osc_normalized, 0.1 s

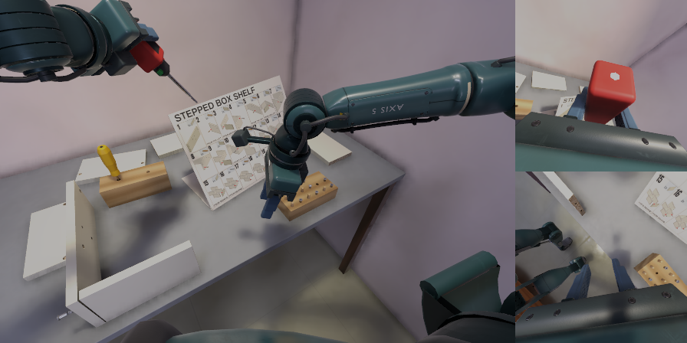R 401 -170 198, 8 24 -97, 93 -36 -1, 40. L 620 -15 463, 84 -47 -27, -29 -81 51, 42. Base. Head -22 42. Camera 107 -33 579, 69 -28 -67, -37 -93 0

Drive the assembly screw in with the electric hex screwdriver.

[0.000, 0.000, 0.000, 0.000, 0.000, 0.000, 0.28, 0.000, 0.000, 0.000, 0.000, 0.000, 0.000, 0.42, -0.002, 0.057, 0.077, 0.000, 0.000]
